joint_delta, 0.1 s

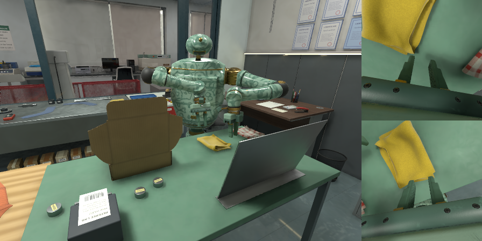R joints 104 5 -104 115 -136 86 -115, 382 71 94, 30 18 -94, 43 -90 -3, 28. L joints 86 55 -87 122 108 -108 -29, 428 245 68, 8 7 -99, -76 65 -2, 31. Torso joints 308. Base. Camera 1371 140 475, -92 -18 -34, -20 98 1

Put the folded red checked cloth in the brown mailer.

R528597505549536504485500 L512540494522523501573500 B500500500
